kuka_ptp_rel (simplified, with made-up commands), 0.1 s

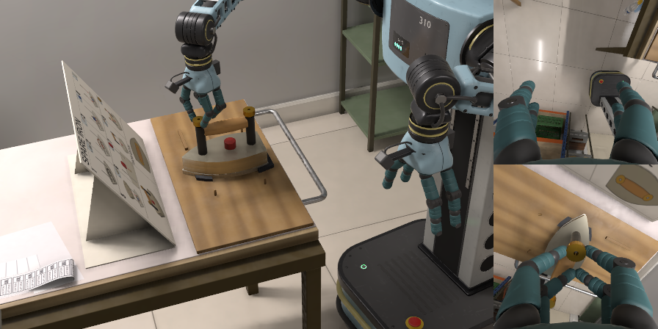R joints 98 37 -97 80 -84 88 -64, 549 -192 152, 0 0 -100, 28 -96 0, 20, tips 19 -18 131, 19 18 131, -19 5 127, -19 -7 127. L joints 148 76 -129 102 106 -105 113, 412 410 278, 0 0 -100, 0 -100 0, 112, tips 19 66 131, 19 -66 131, -19 -66 131, -19 66 131. Torso joints 580. Base. Camera 1033 1129 1057, -32 -73 -60, -90 44 -6

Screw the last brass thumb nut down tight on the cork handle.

R: PTP_REL {A1 0.00, A2 -0.65, A3 -0.02, A4 -0.40, A5 0.09, A6 -0.08, A7 12.12}
R: GRIP(5.4)
